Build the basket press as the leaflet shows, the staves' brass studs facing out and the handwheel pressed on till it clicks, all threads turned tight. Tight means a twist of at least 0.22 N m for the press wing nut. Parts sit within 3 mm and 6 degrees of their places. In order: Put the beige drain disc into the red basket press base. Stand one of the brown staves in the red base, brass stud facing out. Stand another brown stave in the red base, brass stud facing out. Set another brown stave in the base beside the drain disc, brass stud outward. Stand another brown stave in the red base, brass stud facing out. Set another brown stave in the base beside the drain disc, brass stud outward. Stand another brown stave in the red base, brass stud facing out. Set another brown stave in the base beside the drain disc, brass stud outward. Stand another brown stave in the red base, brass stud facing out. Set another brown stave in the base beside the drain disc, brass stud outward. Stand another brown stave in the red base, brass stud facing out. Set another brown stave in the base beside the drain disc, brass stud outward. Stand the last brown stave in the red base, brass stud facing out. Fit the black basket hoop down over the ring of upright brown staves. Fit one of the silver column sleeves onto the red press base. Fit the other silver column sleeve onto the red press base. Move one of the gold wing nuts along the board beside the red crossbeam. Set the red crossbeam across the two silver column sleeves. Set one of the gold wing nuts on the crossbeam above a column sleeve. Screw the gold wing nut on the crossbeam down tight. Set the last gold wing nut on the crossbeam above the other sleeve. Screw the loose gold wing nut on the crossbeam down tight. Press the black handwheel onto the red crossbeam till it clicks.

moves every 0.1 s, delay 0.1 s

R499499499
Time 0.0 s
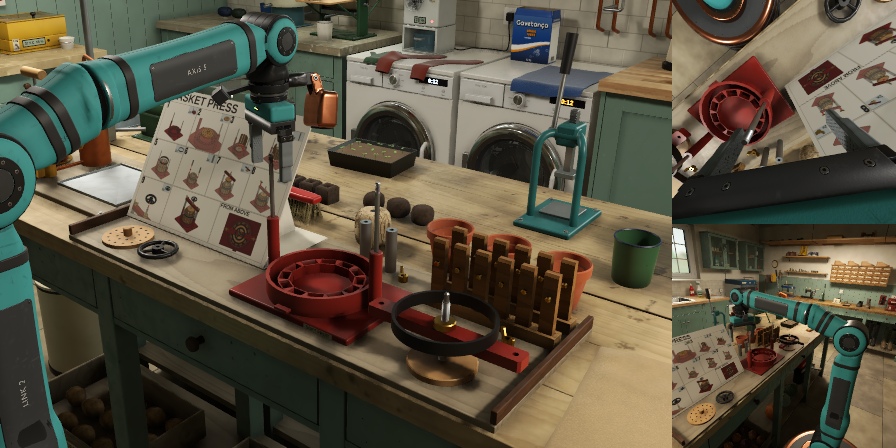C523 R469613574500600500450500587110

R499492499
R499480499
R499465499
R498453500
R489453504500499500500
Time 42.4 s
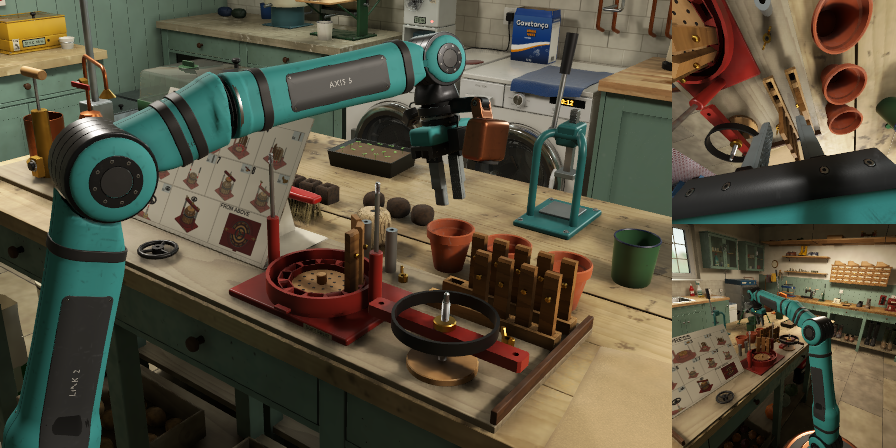C523 R550617547516597483570500571034

R531529496502492501500
R516529498
R506521499
R501512499
hold
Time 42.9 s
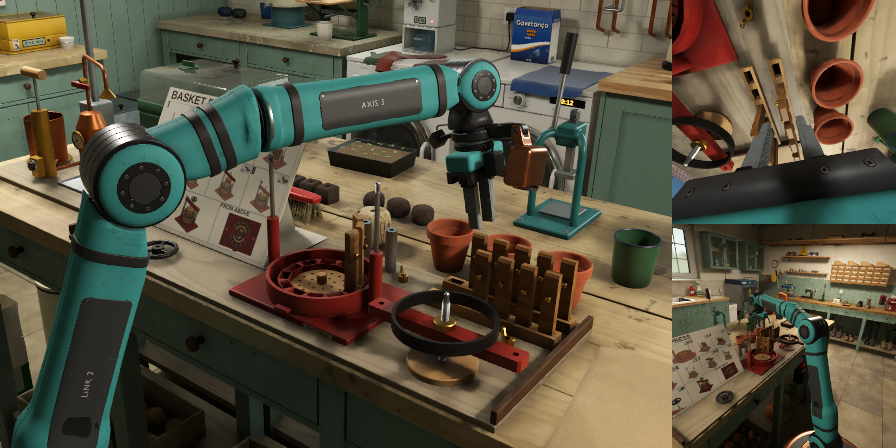C523 R561627546516598487563500578034

hold
R499499500
hold
hold
hold
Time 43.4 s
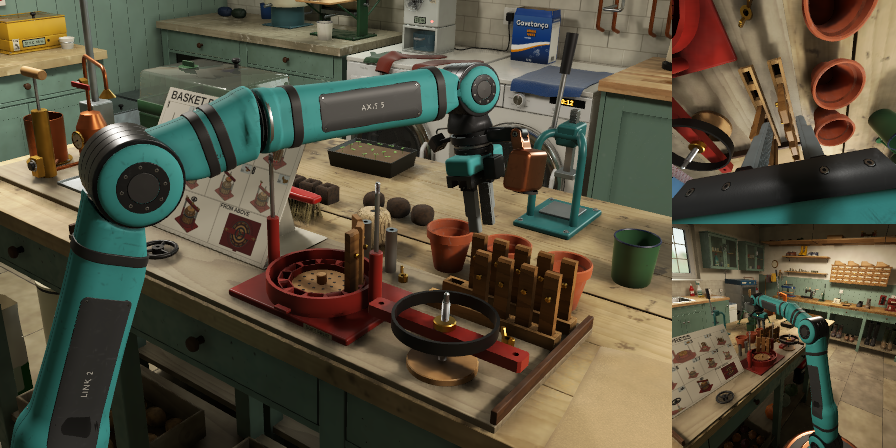C523 R561628546516598487563500578034

hold
hold
hold
R499505500
R500512500
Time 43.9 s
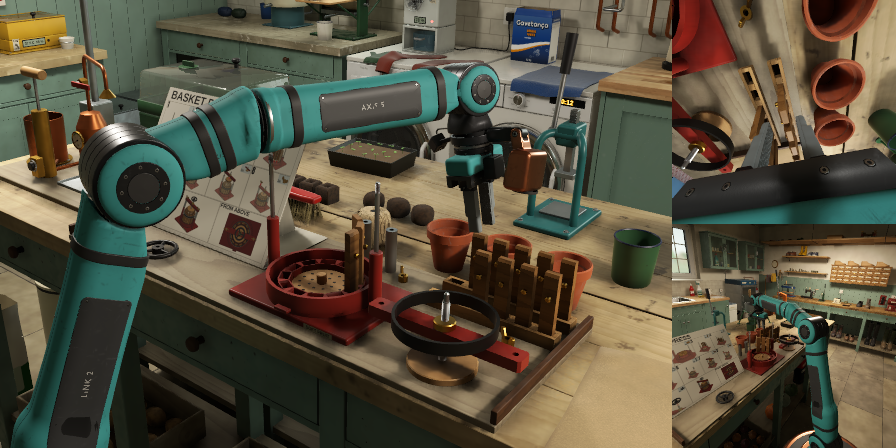C523 R561628546516598487563500578034

R500518501500499500500
R500520500
R499517500
R499513500500500500466
hold
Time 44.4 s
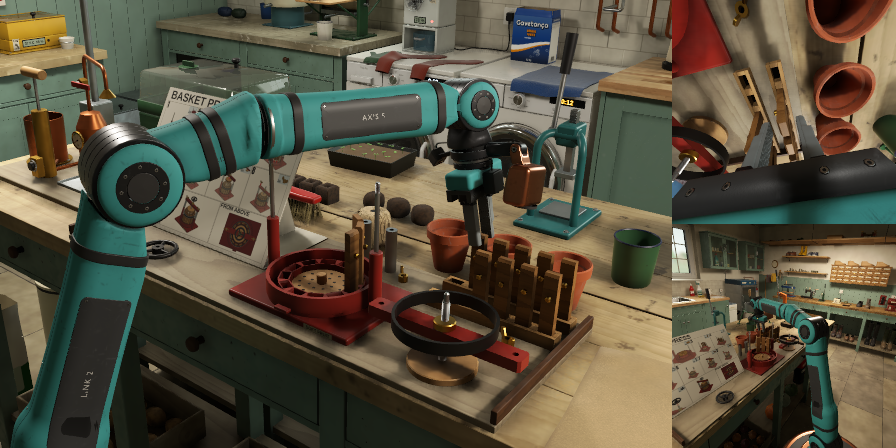C523 R561636546516598487562500578026

R499503500
hold
R499499500
R499489500
R499476500500498500500
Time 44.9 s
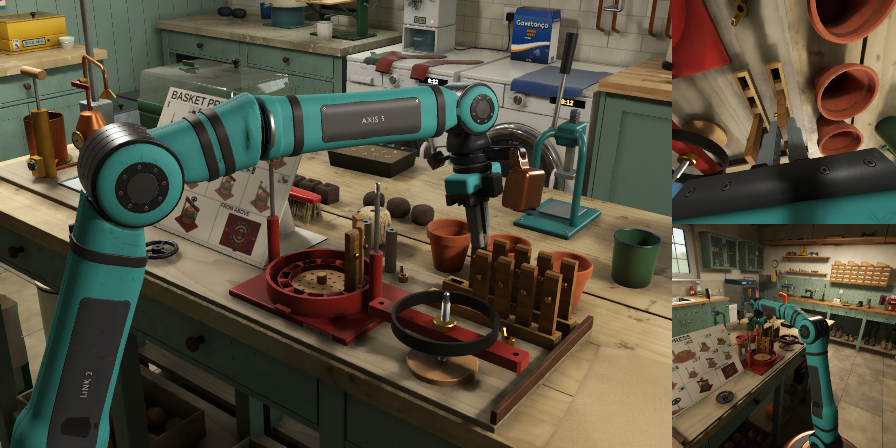C523 R561636546516598487563500578011

R498458501500489500500
R496446504500478500500
R490443511500466500500
R483447519500458500500
R475459526500453499500
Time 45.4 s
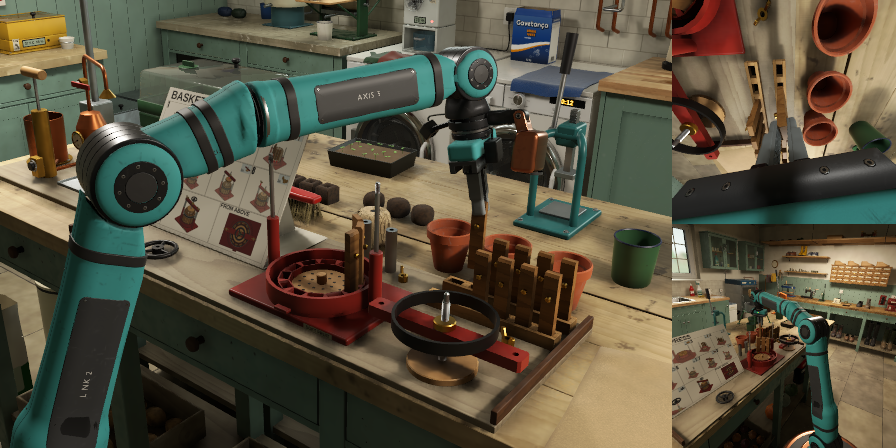C523 R560620548519598491542500591011

R469470530501450499500
R464479529501448500500
R461483525501448500500
R459484521500447500500
R457484517501447500500
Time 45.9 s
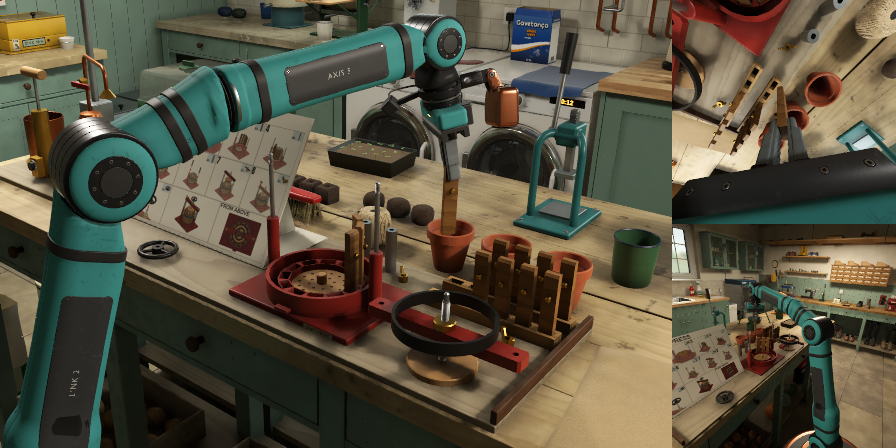C523 R545608560520598507467500595011

R457485514501447500500
R457485511501447500500
R456485509500447500500
R455485507500447500500
R455485504500447500500
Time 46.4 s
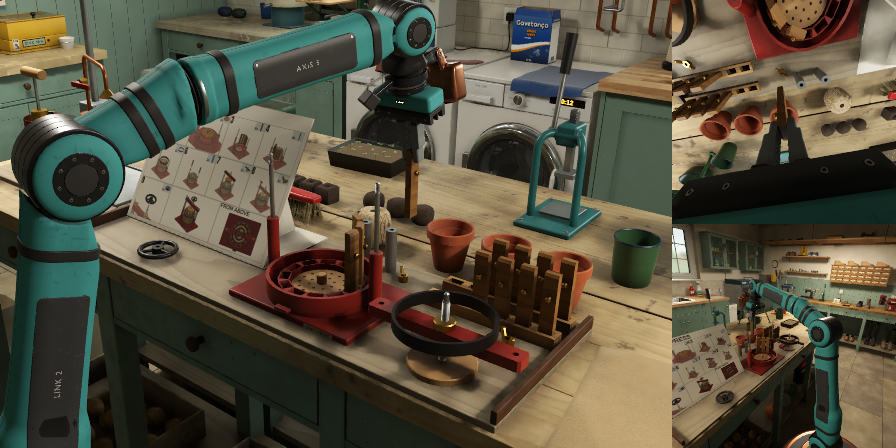C523 R529603565511598518412501548011

R454485500500448501500
R454485494500448501500
R454488490500448501500
R457500486500449501500
R462515485500450501500
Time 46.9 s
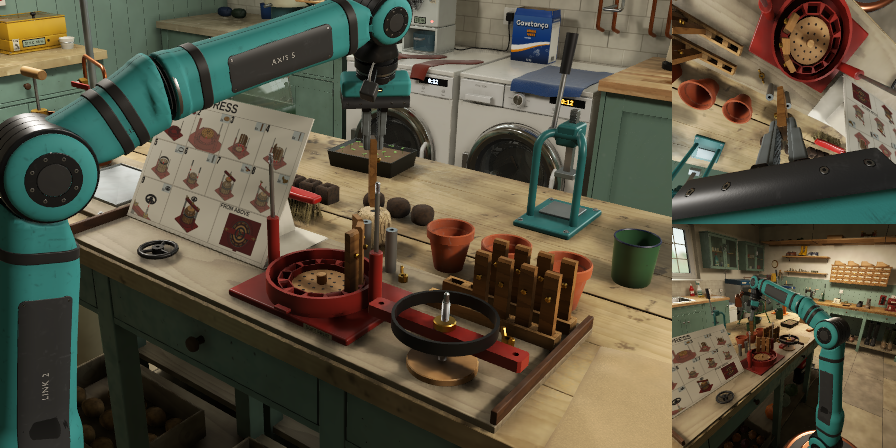C523 R513598563498598521401501486011

R471534487500452501500
R480548490500453500500
R488556494500461500500
R493556496500470500500
R497546498500482500500
